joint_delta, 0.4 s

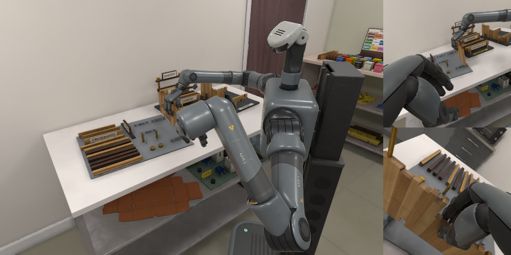R joints 39 72 -31 104 93 -60 -14, 605 -255 126, -1 9 -100, 69 73 6, 5, tips 17 36 123, 24 58 125, 6 57 124, -13 56 121. L joints -7 62 57 132 131 -98 10, 325 293 319, -18 -42 -89, -72 67 -17, 29, tips 17 -24 123, 26 -70 125, 6 -70 124, -15 -70 121. Torso joints 580. Base. Camera 165 945 728, 24 -84 -48, -97 -25 -3

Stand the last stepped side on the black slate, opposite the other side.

R541610538561500478698495t506536481i498479490m500489495r501494497 L502503503499503499503499t500500500i500501500m500500500r500500500 T498 B500500500
